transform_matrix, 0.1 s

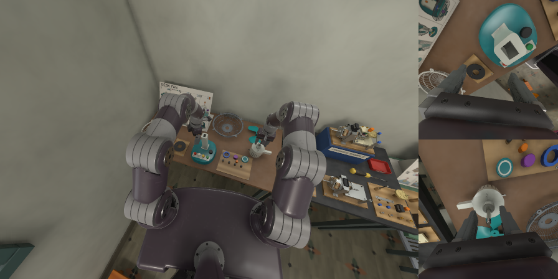R 524 -265 135, 1 0 -100, 18 98 0, 50. L 507 164 163, -2 16 -99, -90 -44 -5, 94. Base. Camera 14 8 901, 54 7 -84, 12 -99 0
right matrix: -0.983 0.181 0.013 0.524 0.180 0.984 -0.001 -0.265 -0.013 0.001 -1.000 0.135; gripper: 0.050
left matrix: 0.441 -0.897 -0.019 0.507 -0.885 -0.439 0.156 0.164 -0.149 -0.052 -0.988 0.163; gripper: 0.094
base: 0.000 0.000 0.000

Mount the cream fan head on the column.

right matrix: -0.983 0.181 0.013 0.524 0.181 0.984 -0.001 -0.265 -0.013 0.001 -1.000 0.136
left matrix: 0.633 -0.774 -0.022 0.506 -0.766 -0.631 0.121 0.194 -0.107 -0.060 -0.992 0.143
